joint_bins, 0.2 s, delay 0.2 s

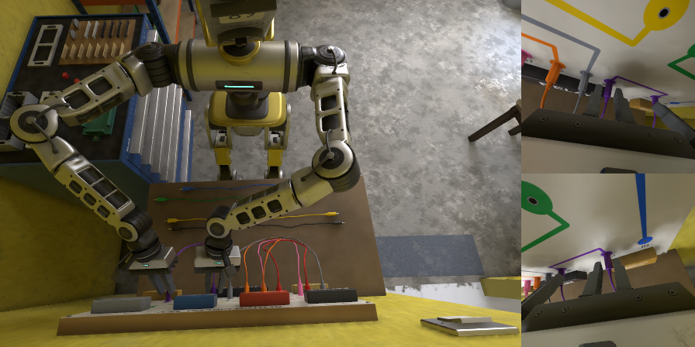R joints 103 45 -123 99 -130 32 -95, 599 -186 204, 69 23 -68, 6 -96 -26, 21. L joints 99 2 -117 80 -129 54 -69, 593 -58 204, 72 -13 -68, 6 -96 25, 22. Torso joints 450. Base. Camera 552 64 952, -36 -1 -93, -2 100 0

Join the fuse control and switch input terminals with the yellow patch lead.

130 133 127 152 109 160 162 48 136 132 129 162 130 165 158 51 126 128 128 128
